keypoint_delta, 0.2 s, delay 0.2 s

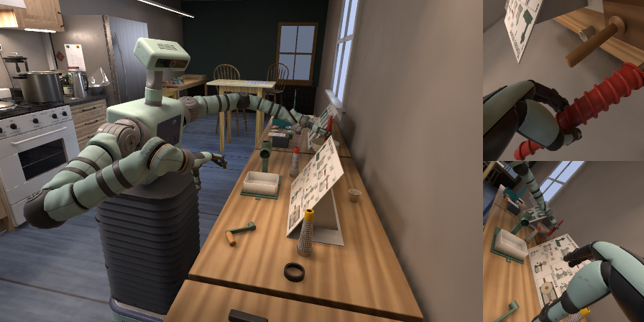R -84 340 723, 29 88 37, 65 -47 60, 81, tips 13 -10 103, 18 89 104, 3 90 105. L 452 369 1328, 98 22 0, 0 0 100, 21, tips 14 -22 104, 20 -56 105, 9 -56 104. Base. Camera 598, 1 37 93, 100 -2 0

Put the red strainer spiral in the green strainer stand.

R500500500t500500500i500500500m500500500 L500481500500499484500499513t505460479i497522491m495519491 B500500500
